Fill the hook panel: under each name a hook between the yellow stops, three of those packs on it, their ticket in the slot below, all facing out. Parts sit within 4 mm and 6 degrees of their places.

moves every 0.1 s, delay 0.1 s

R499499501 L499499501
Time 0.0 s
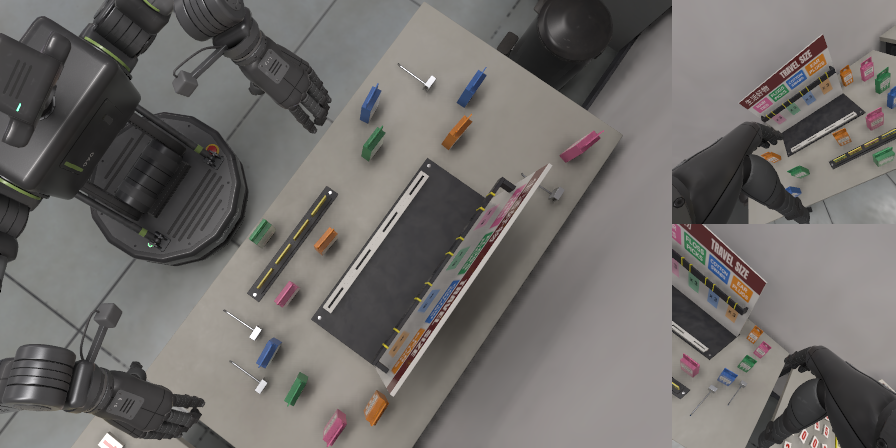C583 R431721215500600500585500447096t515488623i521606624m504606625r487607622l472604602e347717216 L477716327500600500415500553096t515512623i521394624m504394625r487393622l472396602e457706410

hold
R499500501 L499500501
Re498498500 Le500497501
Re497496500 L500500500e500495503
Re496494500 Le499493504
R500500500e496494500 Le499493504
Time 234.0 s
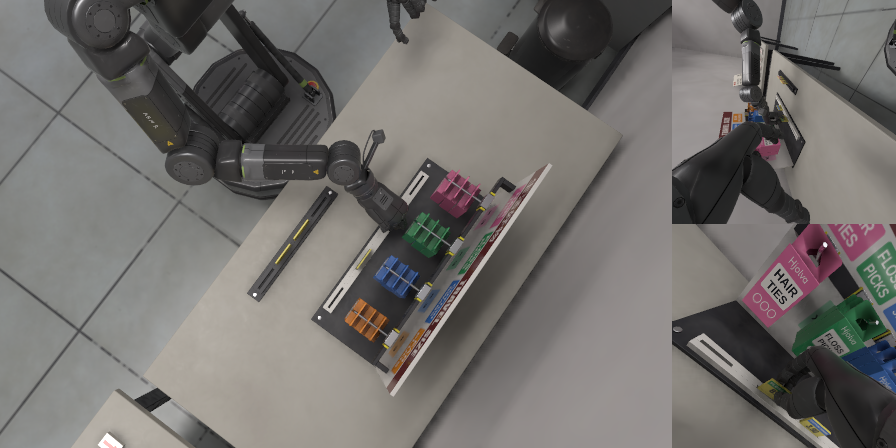C583 R531811294509597476582480447000t514539624i524553626m506553624r490543556l478542551e427765320 L543774398552575460560500580096t515512623i524394624m507393625r490460565l479461559e524711507

R500502501503500498500
R498503499505500496500
R497503497506500495500
R498503496505500496500
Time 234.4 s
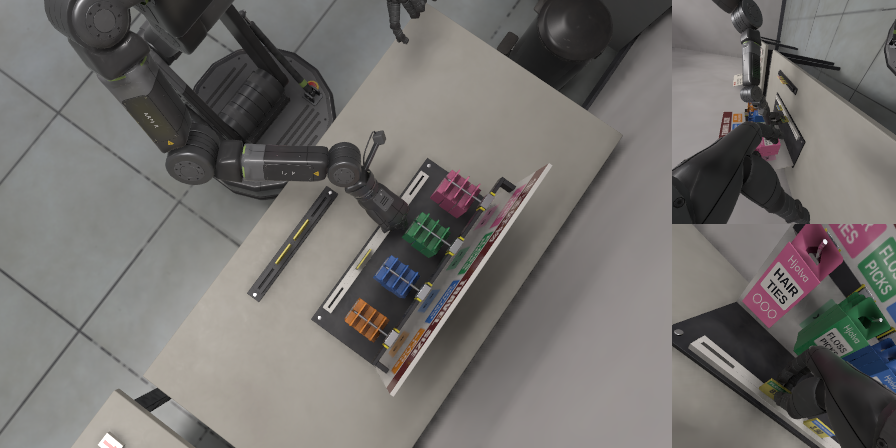C583 R531812294511597480581480446000t514539624i524553626m506553624r490543556l478542551e427765320 L543774398552575460560500580096t515512623i524394624m507393625r490460565l479461559e524711507

R499503497503500498500
R500503498
R500502498
R500501499
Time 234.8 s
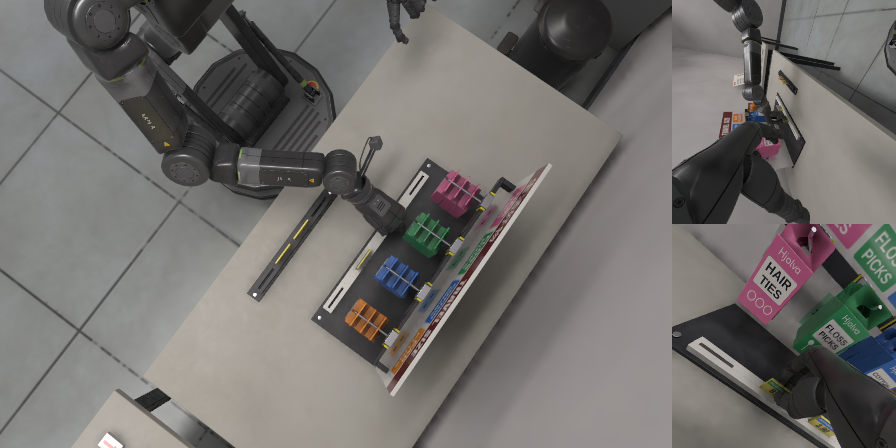C583 R531813294514598485581480445000t514539624i524553626m506553624r490543556l478542551e426765319 L543774398552575460560500580096t515512623i524394624m507393625r490460565l479461559e524711507

hold
hold
hold
hold
hold
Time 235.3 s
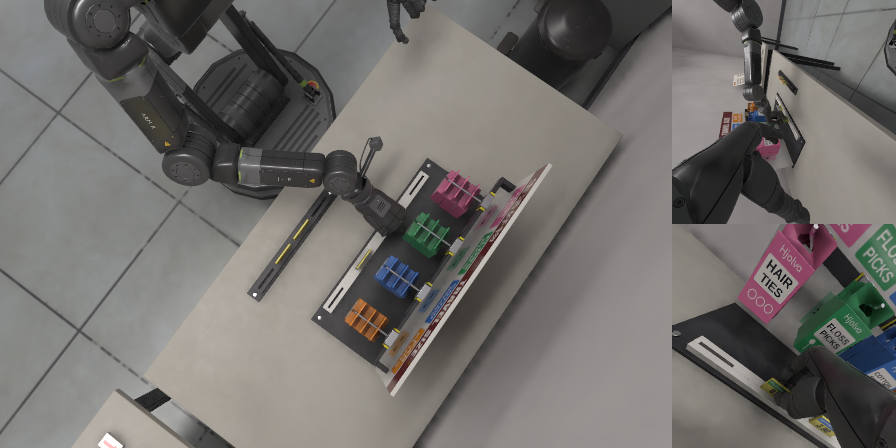C583 R531814293514598485581480445000t514539624i524553625m506553624r490543556l478542551e426765320 L543774398552575460560500580096t515512623i524394624m507393625r490460565l479461559e524711507

Rt500509497i499496498m500496498
Rt500503499i500499499m500499499
Rt500499500i500501500m500501500
Rt500499500i500501500m500501500
Rt500498500i500502500m500502500
Rt500498500i500502500m500502500
Rt500495500i500506500m500505500r500499502l500499501
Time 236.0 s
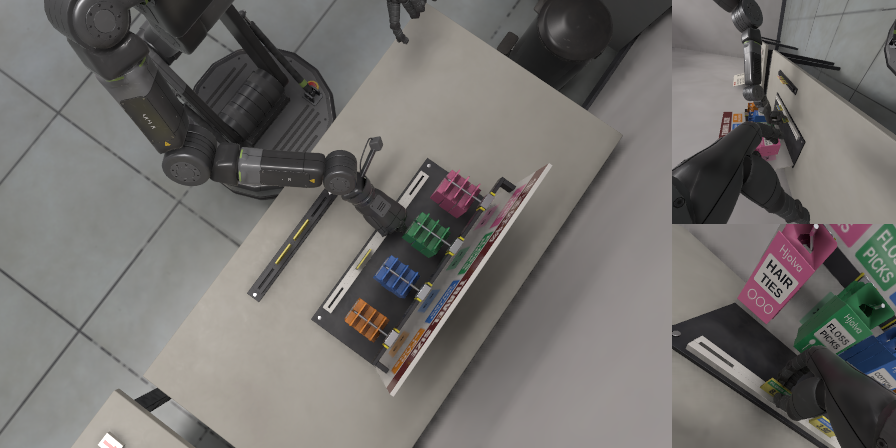C583 R531814293514598485581480445004t514536624i524555625m506555624r490543556l478542551e426765320 L543774398552575460560500580096t515512623i524394624m507393625r490460565l479461559e524711507

Rt501497500r500498504l501498503
Rr500497505l501498506
Rm501502501r500499506l500499504
Rl500500502
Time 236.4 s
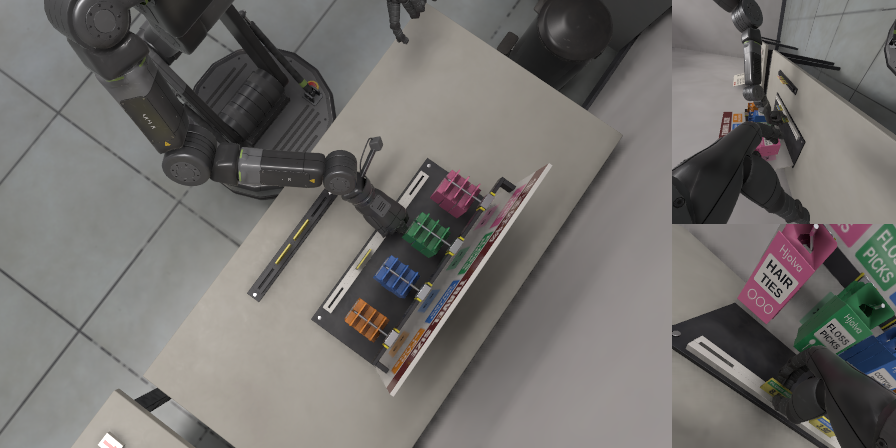C583 R531814293514598485581480445012t515533624i524561626m506560625r490540560l478540555e426765320 L543774398552575460560500580096t515512623i524394624m507393625r490460565l479461559e524711507

Rr500501503l500500502
R499498500500500499500r500500502
R498492500497500495500r500500502
R495486501494500491500t500498500i500502500m500502500l501500501
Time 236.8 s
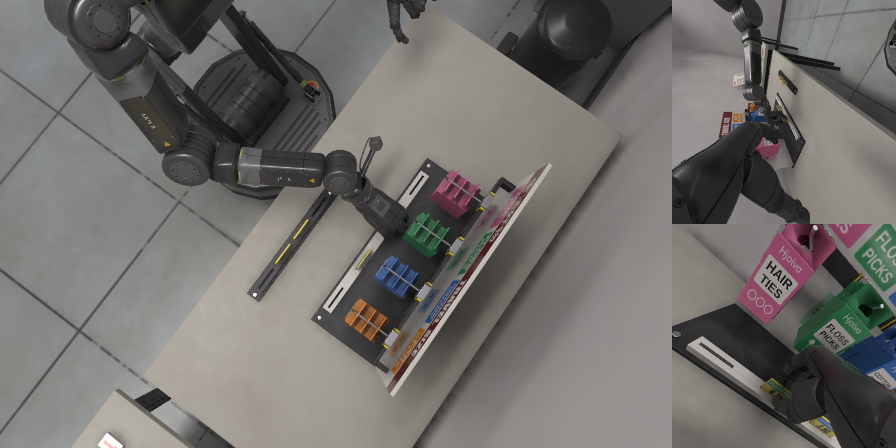C583 R531813293515598484581478445013t515533624i524561626m507561625r490541564l478540558e426765320 L543774398552575460560500580096t515512623i524394624m507393625r490460565l479461559e524711507

R486482501493500490500r500499501l501500501
R476480500494500491500
R461482498498500495500l500499501
R450485496501501500500e451497486
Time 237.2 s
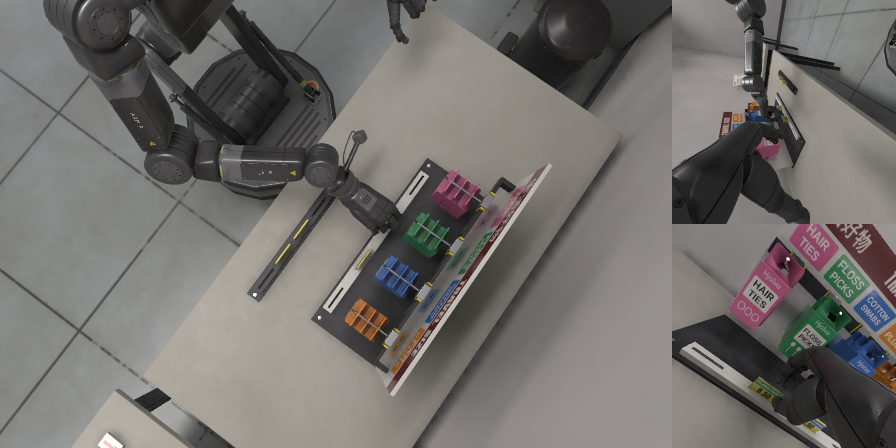C583 R525806294527593476577464447016t515531624i524563626m507563625r490540566l479540559e416768321 L543774398552575460560500580096t515512623i524394624m507393625r490460565l479461559e524711507

R444488494503501503500
R443488494504500503500
R443488495505500503500
R444489495505500504500
